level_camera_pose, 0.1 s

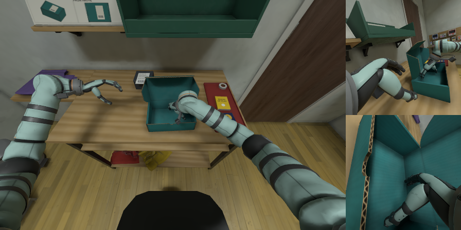R 24 511 394, 23 96 13, -70 7 71, 81, tips 13 -15 101, 18 93 102, 3 93 103. L -255 355 371, 66 73 -14, -57 37 -73, 59, tips 13 -4 105, 18 -75 105, 3 -75 105. Base. Head 0 43. Camera 1313, 0 80 60, 100 0 0
R506628349523596513430507571081t500500500i500500500m500500500 L436589343566573486443537427059t500500500i500500500m500500500 B500500500 E500500

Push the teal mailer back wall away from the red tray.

Ri501500501 L436589343566573486443537426059i500499500m500499500 B506500500
